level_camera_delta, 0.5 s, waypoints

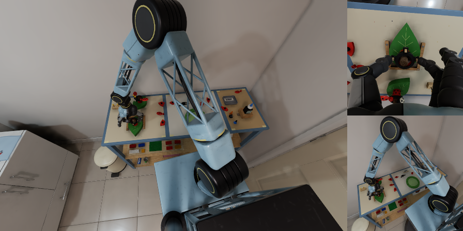R -296 820 501, -1 100 0, -99 -1 -12, 64, tips 0 -45 175, 30 95 176, 0 43 177, -30 106 171. Camera 1772, 0 83 55, 100 0 0

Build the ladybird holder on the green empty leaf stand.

R501517500500500500484t500522496i500500500m500468492r500495502
